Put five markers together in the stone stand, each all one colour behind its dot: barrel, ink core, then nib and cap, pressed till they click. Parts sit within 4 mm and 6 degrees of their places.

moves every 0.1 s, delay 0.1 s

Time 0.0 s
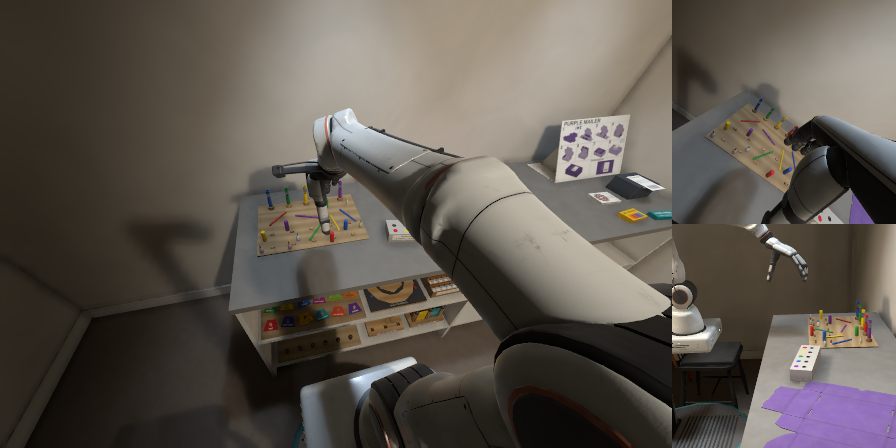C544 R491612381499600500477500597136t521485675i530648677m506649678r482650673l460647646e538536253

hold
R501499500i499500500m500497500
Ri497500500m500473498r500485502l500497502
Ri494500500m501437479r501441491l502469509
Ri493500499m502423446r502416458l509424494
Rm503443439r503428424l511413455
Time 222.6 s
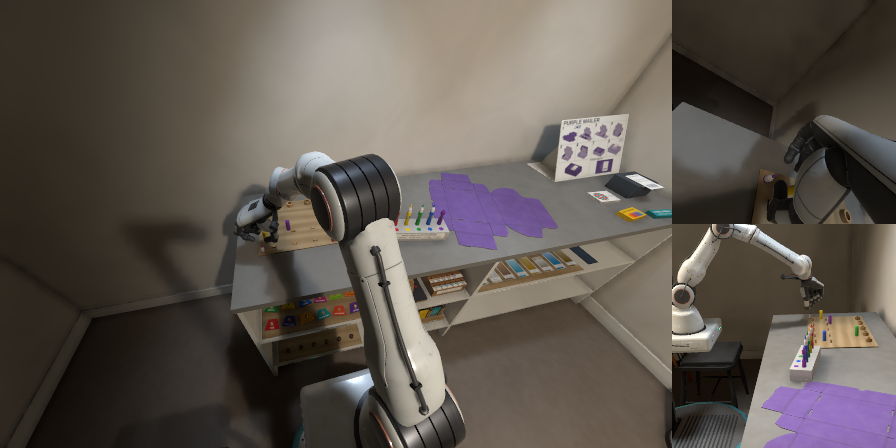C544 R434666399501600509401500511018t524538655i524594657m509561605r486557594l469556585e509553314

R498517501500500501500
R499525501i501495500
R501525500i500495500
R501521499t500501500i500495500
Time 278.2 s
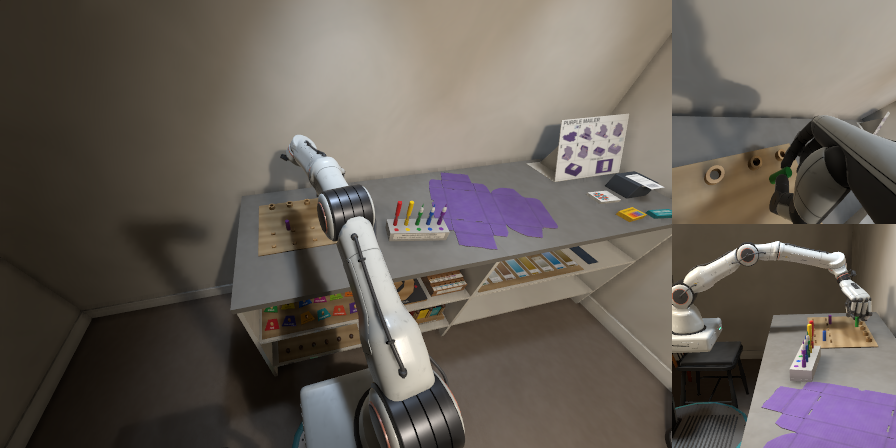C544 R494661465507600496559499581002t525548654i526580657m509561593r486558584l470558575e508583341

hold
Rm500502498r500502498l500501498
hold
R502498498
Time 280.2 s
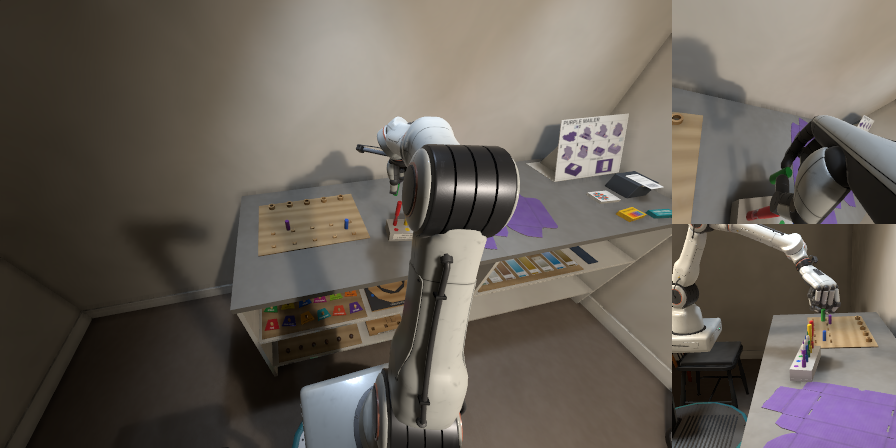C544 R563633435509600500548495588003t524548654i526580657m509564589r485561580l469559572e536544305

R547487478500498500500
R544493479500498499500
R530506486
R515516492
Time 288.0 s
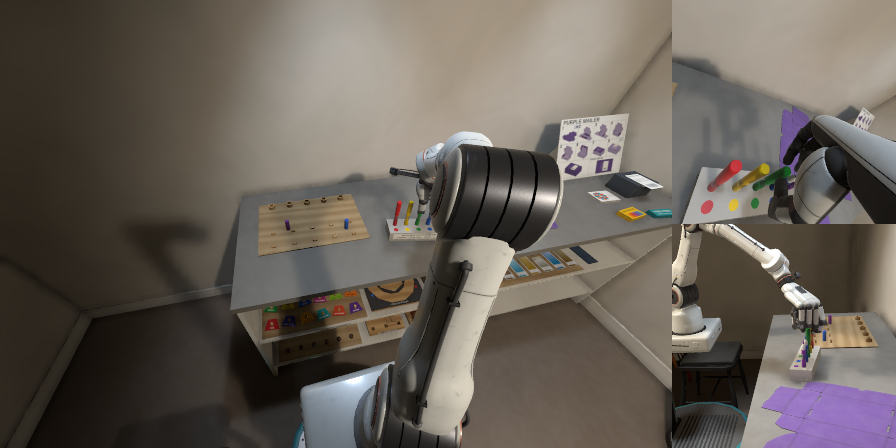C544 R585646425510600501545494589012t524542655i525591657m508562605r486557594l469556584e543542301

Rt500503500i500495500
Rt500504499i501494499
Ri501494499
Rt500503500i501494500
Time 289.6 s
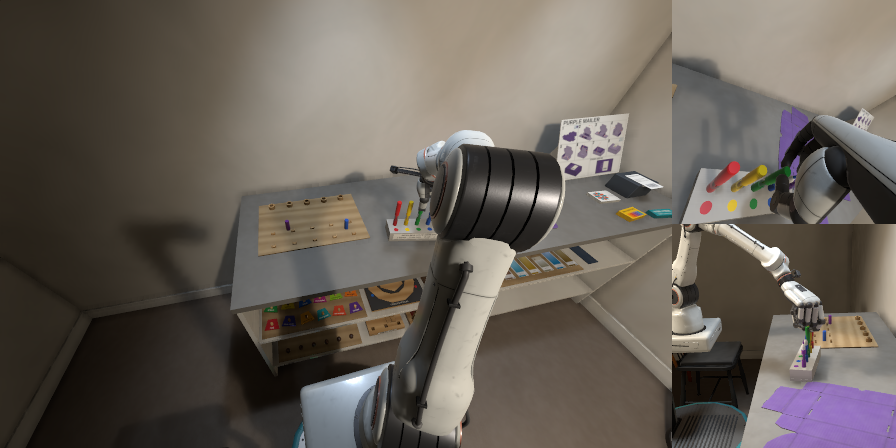C544 R585644425510600501545494589002t524548654i526581657m509562594r486558584l470558576e543542301

R499506499t500501500i500500501m500500502r500500502l500499502
R500507499t500499500i500501500m500500503r500499503l500500502
Rt500498500i500502500r500500502l501500502
Rt500497500i500502500
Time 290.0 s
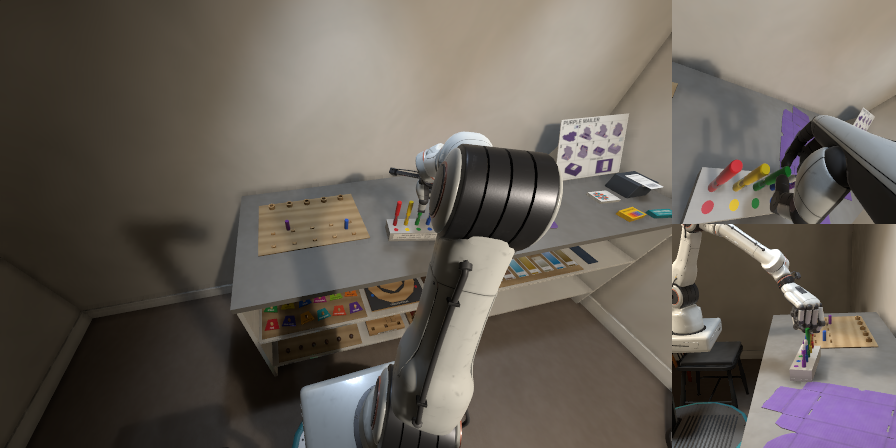C544 R585646425510600502545494589003t524548655i526582657m509562594r486558584l469558576e543542301

Rt501497500i500503500
Rt500493500i499509500m500500504r500500503l500499502
Rt500495500i499508499m500500507r500498504
Rt500497500m500500508r500498504l500499502
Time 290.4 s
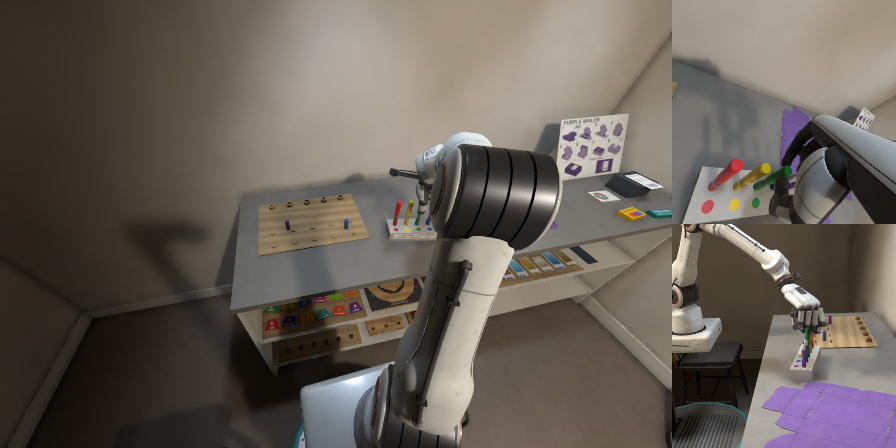C544 R585647425510600501545494589009t525544654i526587657m509562596r487557586l470558577e543542301

Ri499502500m500500506r499500503l500499502
Rm500500504r499500503l500499502
R500492499t499497500i499504500l500500502
R500480499r500500503l500500502
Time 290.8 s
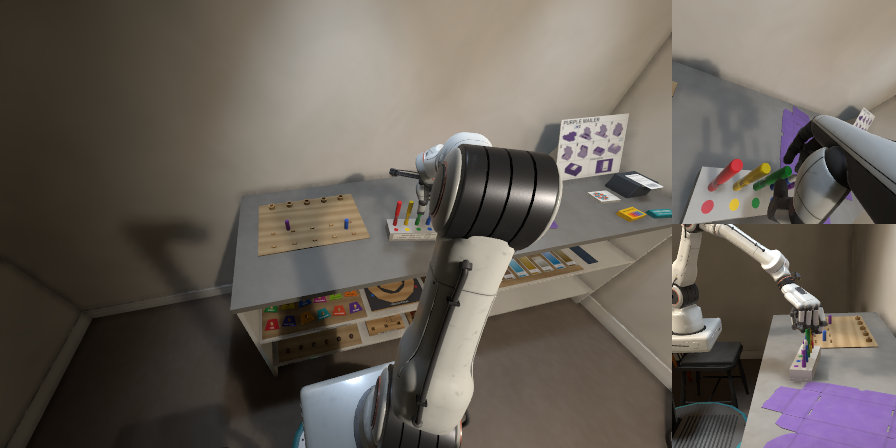C544 R585647425510600501545494589015t524540654i524593657m509561604r486556590l469556580e543542301

R495469500r500501502l500500502
R487463500t500498500r500501502l500500502
R473474501t500499500l501500502
R459494502499500500500
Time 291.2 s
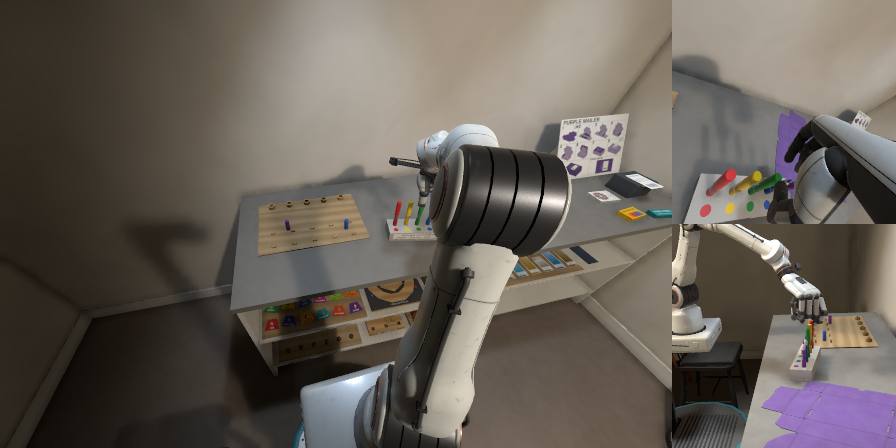C544 R582636425510600502545494589020t524537654i524596656m509561605r486556593l469556583e541541297

R450513503498500501500l501499501
R447519503
R448520503499499501500l500499501
R448520503499499501500
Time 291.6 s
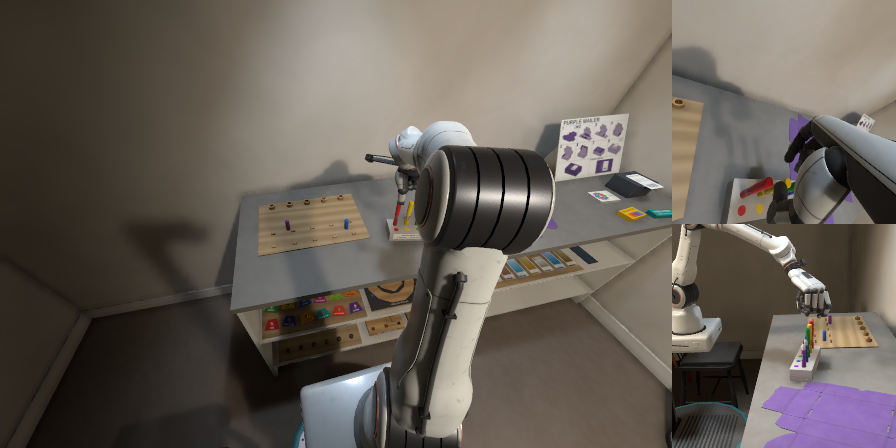C544 R563637427509600500545496589021t524537654i524596656m509561605r486557594l470556584e537540298

R448520503
R450519503499500501500
R449520503
R449519503499500501500
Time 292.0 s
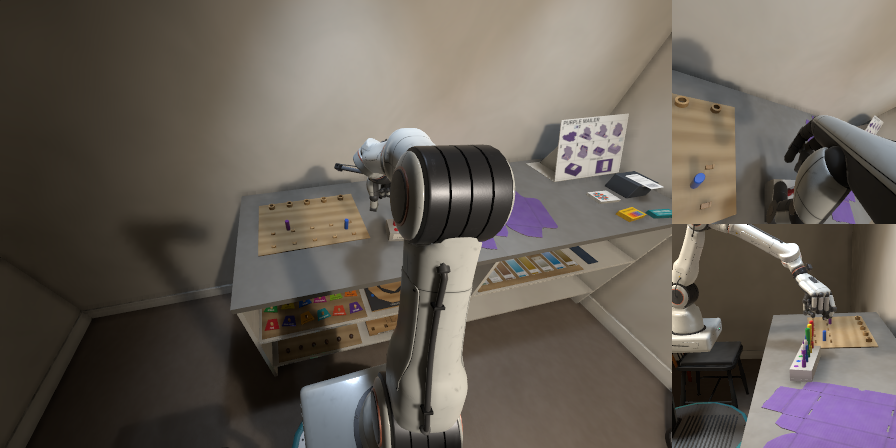C544 R540646429509600499545497589021t524537654i524596656m509561605r486557594l470555585e531542303

R452521502
R456525502499499501500
R468528502
R482527500
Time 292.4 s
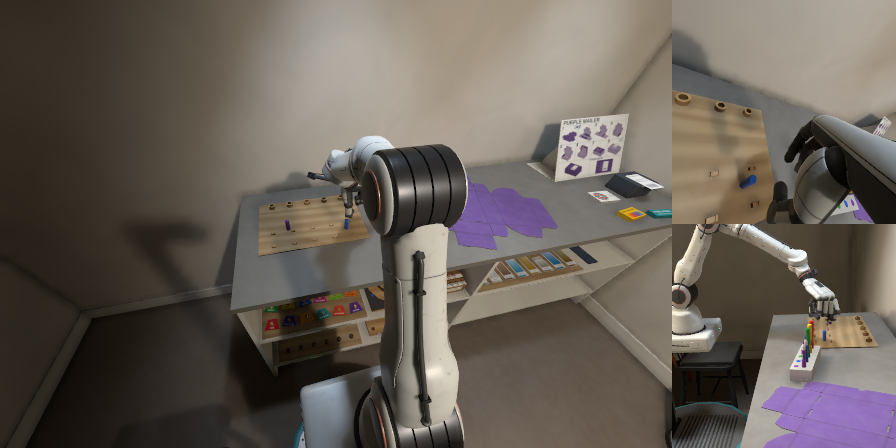C544 R520656430508600497545499589021t524537654i524596656m509561605r486557594l470555585e524546310

R494520499
R499509499
R501503499
hold
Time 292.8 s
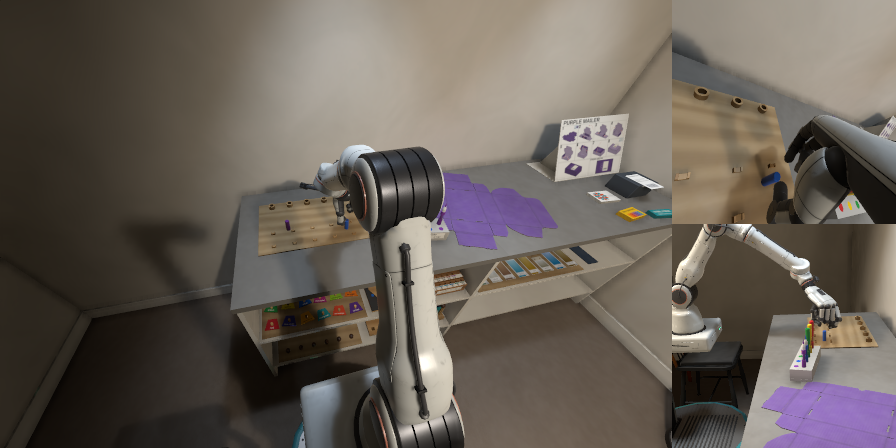C544 R514665430508600497544499590021t524537654i524596656m509561605r486557594l470555585e522549314

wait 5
R501499499
hold
hold
hold
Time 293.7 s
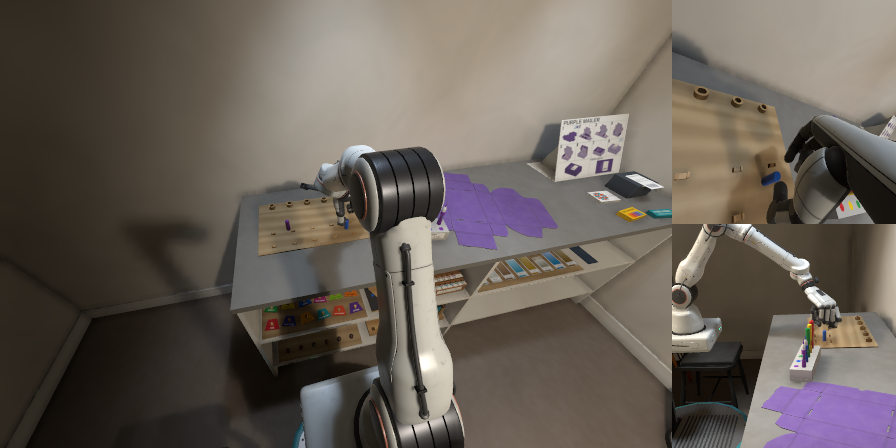C544 R515665430508600497544499590021t524537654i524596656m509561605r486557594l470555585e522549314

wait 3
R501505500t501505500i501495500
R501511500
R501514500i500495500
R501513499t500502500i500495500
R501511499i500495500
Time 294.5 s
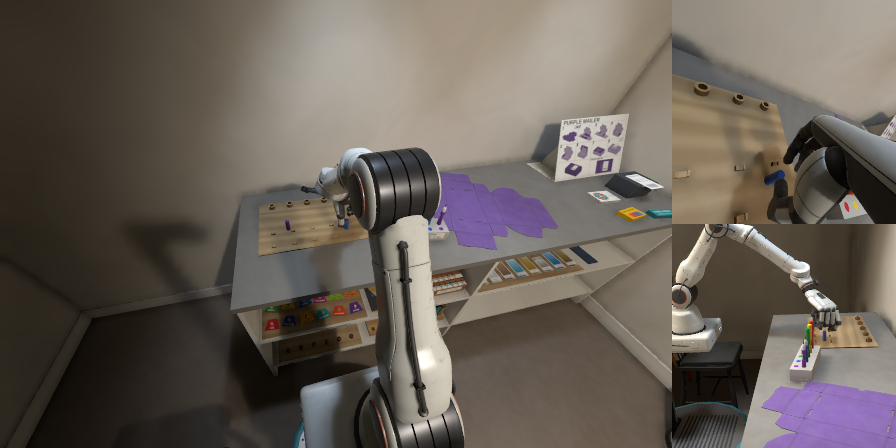C544 R515669431508600497544499590014t525541654i525592656m509561605r486557594l470555585e521550316

R500508499t500502500i501495500
R500503500t500503500i501495500
R500501499t500504500i501495500
Rt500504500i500495500
